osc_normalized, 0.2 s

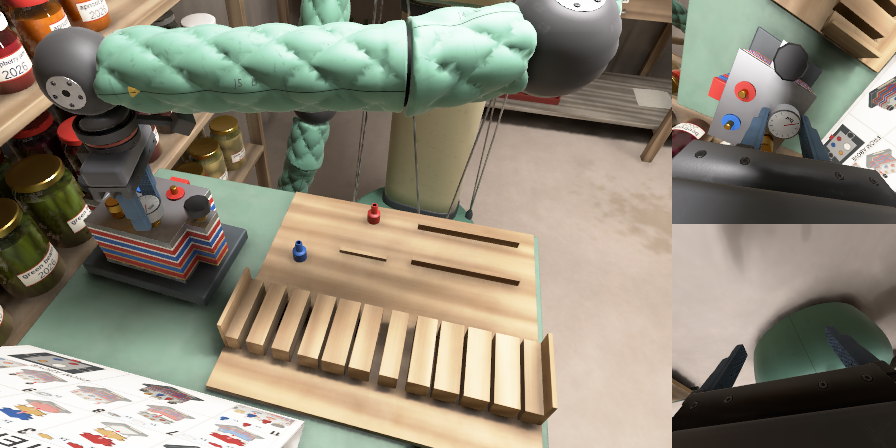R 267 -297 198, -36 34 -87, -87 -46 18, 110. L 811 -253 993, 0 0 -100, 93 37 0, 41. Base. Camera 1115 158 1441, -62 -25 -74, -37 93 -1

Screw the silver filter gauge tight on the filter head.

[0.000, 0.000, 0.000, 0.000, 0.000, 0.000, -1.00, -0.002, -0.001, 0.000, -0.001, 0.001, -0.654, 0.37, 0.000, 0.000, 0.000]
